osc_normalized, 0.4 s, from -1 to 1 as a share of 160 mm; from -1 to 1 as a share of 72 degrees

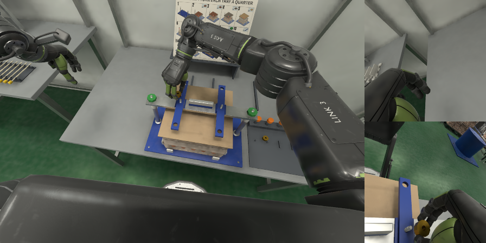R 474 67 978, -1 -1 -100, -83 55 0, 19, tips 15 30 124, 24 65 125, 6 64 125, -10 43 56, -22 42 51. L 456 438 1054, 0 0 -100, -94 -34 0, 51, tips 15 -14 124, 24 -80 125, 6 -80 125, -10 -40 66, -21 -39 60. Base. Camera 91 11 1414, 50 5 -86, 10 -99 0

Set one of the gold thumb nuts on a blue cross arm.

[-0.042, -0.074, -0.040, 0.006, -0.005, 0.001, 0.91, 0.000, 0.000, 0.000, 0.000, 0.000, 0.000, 0.000, 0.000, 0.000, 0.000, 0.000, 0.000, 0.000, 0.000, 0.000, 0.000, -0.003, 0.001, 0.000, 0.000, 0.000, -0.06, 0.000, 0.000, 0.000, 0.000, 0.000, 0.000, 0.000, 0.000, 0.000, 0.000, 0.000, 0.000, 0.000, 0.000, 0.000, 0.000, 0.000, 0.000]
